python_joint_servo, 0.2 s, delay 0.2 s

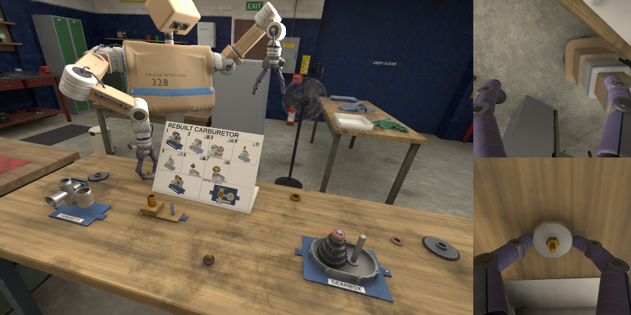R joints 81 16 -121 109 -61 -19 43, 272 -160 20, 0 0 -100, -74 67 1, 46, tips 0 -31 146, 0 32 146. L joints -18 139 32 109 -76 44 -133, 326 392 392, 0 0 -100, 0 -100 0, 126, tips 0 75 146, 0 -74 147. Torso joints 611. Base. Camera 1206 -118 544, -83 35 -44, 36 93 5
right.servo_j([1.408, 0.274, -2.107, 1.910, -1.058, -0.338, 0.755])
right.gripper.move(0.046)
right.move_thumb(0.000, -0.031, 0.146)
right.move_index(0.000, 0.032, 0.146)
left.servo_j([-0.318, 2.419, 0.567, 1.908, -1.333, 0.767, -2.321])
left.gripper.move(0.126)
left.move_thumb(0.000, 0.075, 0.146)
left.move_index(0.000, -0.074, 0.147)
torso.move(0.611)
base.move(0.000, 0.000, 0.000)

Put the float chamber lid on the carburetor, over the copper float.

right.servo_j([1.582, 0.363, -2.046, 2.042, -1.135, -0.204, 0.630])
right.gripper.move(0.031)
right.move_thumb(0.000, -0.015, 0.142)
right.move_index(0.000, 0.006, 0.139)
left.servo_j([-0.317, 2.419, 0.568, 1.908, -1.333, 0.767, -2.320])
